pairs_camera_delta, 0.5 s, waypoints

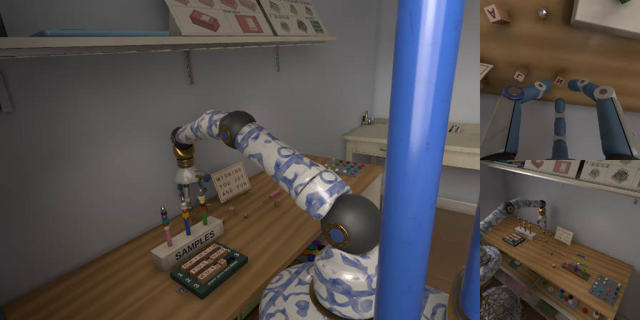R -177 160 1069, 8 94 32, -88 22 -42, 31, tips 0 -23 147, 20 11 147, -20 11 147. Base. Camera 546, -9 -94 -32

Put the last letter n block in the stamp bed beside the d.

position x=+7 y=+35 z=+14 rotation rx=-0.3 ry=+0.6 rz=-0.1 thumb thumb_x=+0 thumb_y=+0 thumb_z=+0 index index_x=-1 index_y=+0 index_z=+0 middle middle_x=+1 middle_y=-1 middle_z=+0 | base forward=+0 left=+0 turn_left=+0.0
